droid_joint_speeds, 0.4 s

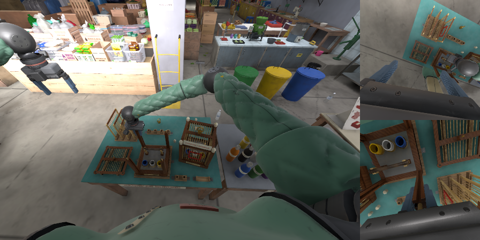R joints 82 3 -113 89 -99 66 -81, 657 229 969, 0 0 -100, 16 99 1, 22. L joints 90 75 -81 112 93 -98 37, 675 491 1339, 0 0 -100, 0 -100 0, 110. Torso joints 923. Base. Head -7 49. Camera 143 -1 1679, 65 -8 -76, -12 -99 1

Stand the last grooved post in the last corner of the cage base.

[-0.03, -0.01, -0.02, -0.03, -0.02, -0.02, -0.01, 1.00, 0.00, 0.00, 0.00, 0.00, 0.00, 0.00, 0.00, 0.00, 0.000, 0.000, 0.000, 0.000, 0.00, 0.00]
